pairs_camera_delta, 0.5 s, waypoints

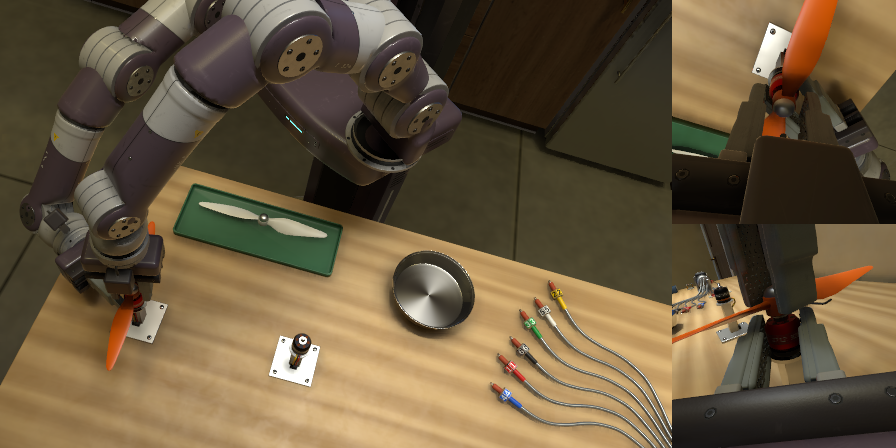R -303 109 891, 74 58 -34, -66 57 -48, 28. L -295 93 861, -18 52 84, -98 -9 -16, 32. Base. Camera 1795, 18 -51 -84

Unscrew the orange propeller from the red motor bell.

R: position x=+0 y=+0 z=+0 rotation rx=+0.2 ry=+0.4 rz=+0.0 grip=-28 | L: position x=+2 y=-6 z=-11 rotation rx=-7.7 ry=+21.9 rz=+36.3 | base forward=+0 left=+0 turn_left=+0.0
